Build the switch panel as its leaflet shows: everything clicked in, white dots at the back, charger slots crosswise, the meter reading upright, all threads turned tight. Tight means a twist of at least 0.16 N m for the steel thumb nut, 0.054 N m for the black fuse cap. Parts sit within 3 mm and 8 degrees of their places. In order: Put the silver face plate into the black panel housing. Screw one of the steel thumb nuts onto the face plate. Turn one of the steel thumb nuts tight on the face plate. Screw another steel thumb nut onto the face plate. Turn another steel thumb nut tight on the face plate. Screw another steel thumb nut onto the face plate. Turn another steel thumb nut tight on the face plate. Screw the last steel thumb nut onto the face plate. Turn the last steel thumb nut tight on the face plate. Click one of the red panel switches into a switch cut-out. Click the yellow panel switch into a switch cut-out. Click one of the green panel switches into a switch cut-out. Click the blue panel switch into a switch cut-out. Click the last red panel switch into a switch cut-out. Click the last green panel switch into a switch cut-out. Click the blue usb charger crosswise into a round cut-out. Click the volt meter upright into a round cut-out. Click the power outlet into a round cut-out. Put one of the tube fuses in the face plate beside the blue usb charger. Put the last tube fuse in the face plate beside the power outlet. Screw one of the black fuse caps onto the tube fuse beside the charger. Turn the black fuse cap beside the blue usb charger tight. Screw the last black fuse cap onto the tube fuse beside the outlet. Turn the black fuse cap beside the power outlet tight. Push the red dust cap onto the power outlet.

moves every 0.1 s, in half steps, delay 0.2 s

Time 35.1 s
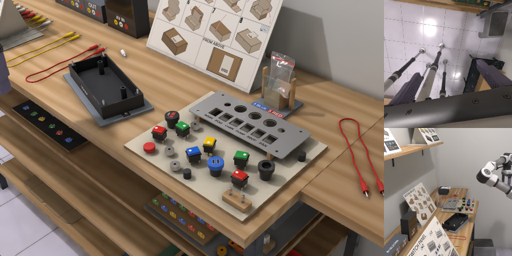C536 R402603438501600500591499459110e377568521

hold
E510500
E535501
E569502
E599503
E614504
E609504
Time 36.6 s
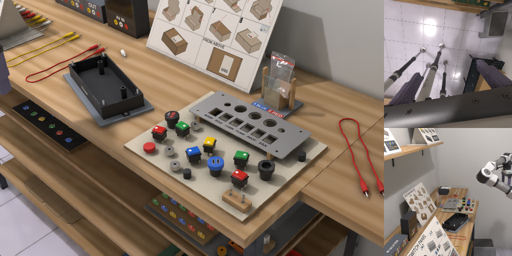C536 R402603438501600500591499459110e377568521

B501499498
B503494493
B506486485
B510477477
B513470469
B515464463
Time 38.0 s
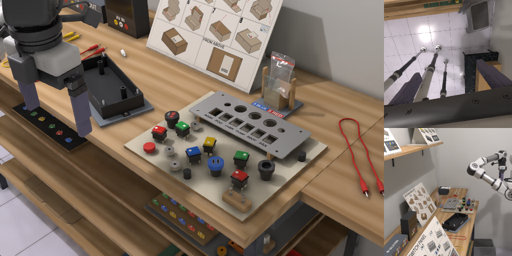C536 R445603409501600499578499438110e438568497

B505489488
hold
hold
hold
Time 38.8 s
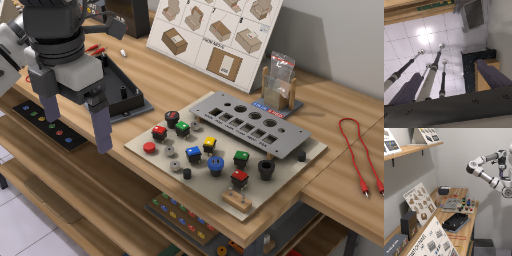C536 R452603401501600499575499434110e453568488

R555534573
R569542590500502500500
R576548600e455548578
R578548601e445534572
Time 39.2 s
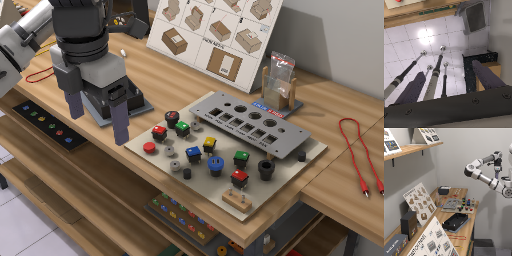C536 R460608411500600500575500434089e452574494

R579548603e435516565
R579548603500502500500e443520553
R581548604e448516545
R581548604e455510534
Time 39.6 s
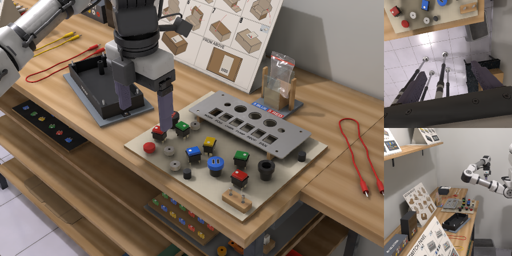C536 R475618431500600500574500433089e442582509

R581548604e467516527
R579548603501502499500e480528522
R579550603
R579552603
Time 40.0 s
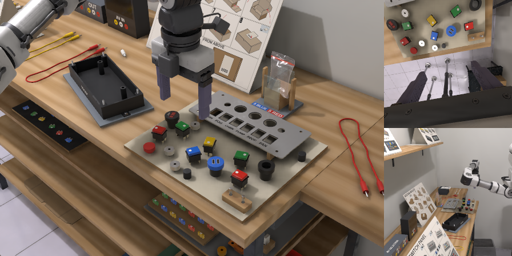C536 R491628452499600499574500432089e433585517

R579554600
R578558599501502499500
R573566595
R569574588
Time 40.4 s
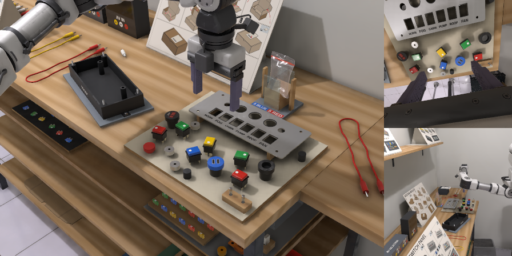C536 R506638472499600499573500432089e432593520

R558582573
R545584555
R528574531
R513560512
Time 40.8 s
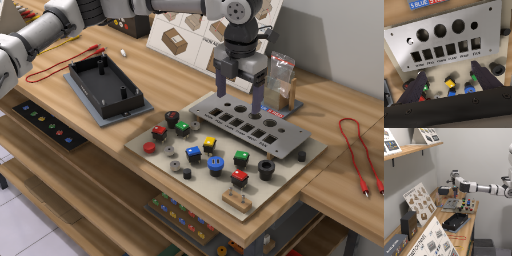C536 R519654489499600500572500431089e435601519

R504534501
hold
hold
hold
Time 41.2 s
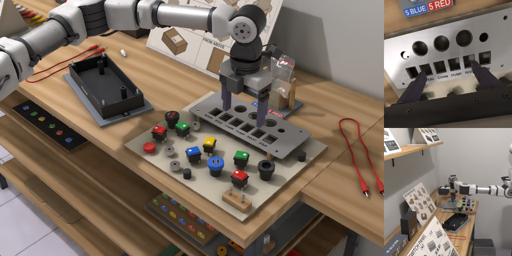C536 R521664492499600500572500431089e436607519

hold
R497518500
R494534503500502500500
R494540503
R499530501
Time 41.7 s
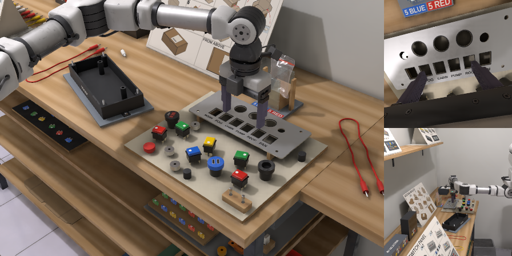C536 R521666491500600500572500431089e436608519

R499516499
R500506500
hold
R500500500
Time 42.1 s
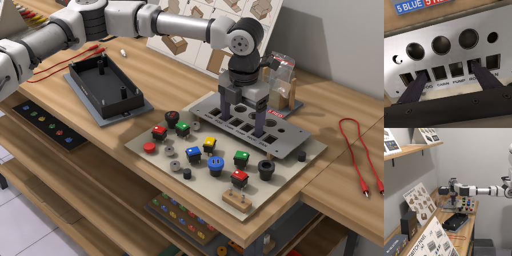C536 R520671492500600500572500430089e436611520

hold
hold
hold
R499500501
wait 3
R500500500500500500460
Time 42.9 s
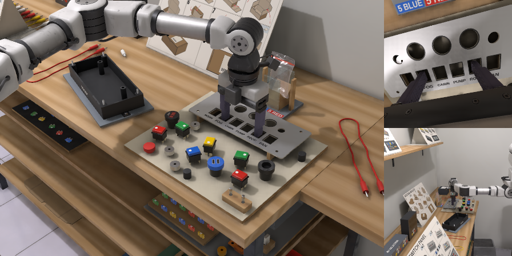C536 R520671492500600500572500430089e435611520

R500500500500500500460
R500500500500500500460
hold
R500500500500500500460
R500500500500500500490
R500486500500500500490
R500460500500500500490
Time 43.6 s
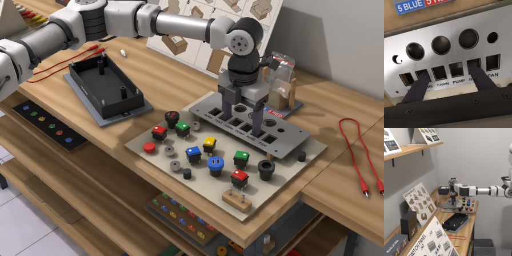C536 R520671492500600500572500430077e435611520

R486436509
R463430523501504499500
R431442543500506500500
R408462556500508500500
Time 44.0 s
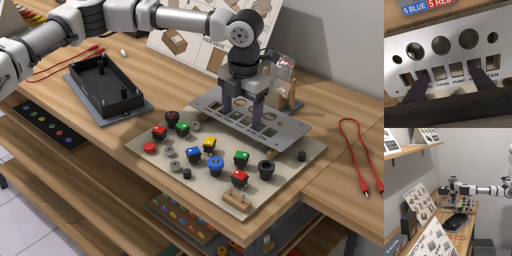C536 R520664492500600500572500430077e435607520

R392478567499508501500
R388490568499510501500e384506537
R387494570499510501500
R387500570500512500500
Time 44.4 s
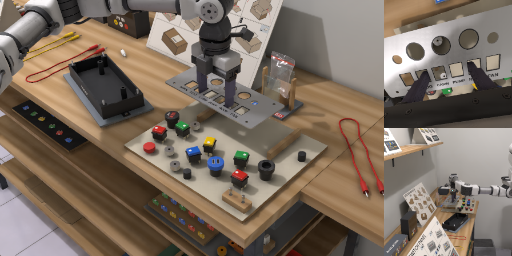C536 R503656503500600500568500427077e417603528

R386500571500512500500
R387500570499512501500
R387500570499510501500
R388500568501510501500
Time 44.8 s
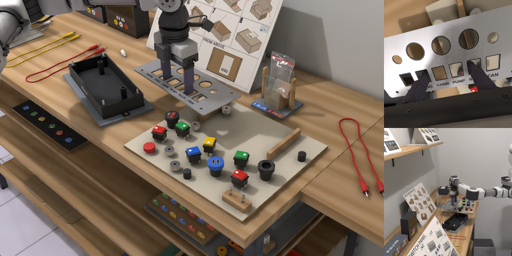C536 R480655516501600500562500422077e392605533

R387500570501510501500
R387498570500510500500
R388500568500510500500
R390504567500508500500e407518466
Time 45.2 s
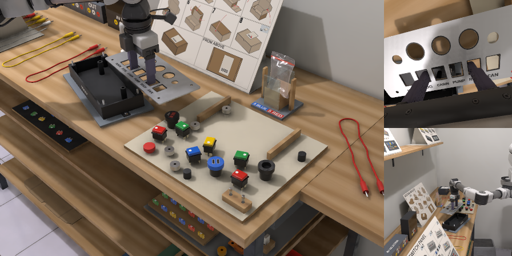C536 R458655530500600500556500417077e368606531

R405508559499506501500
R430514544499504501500
R460514526501504501500
R483508509
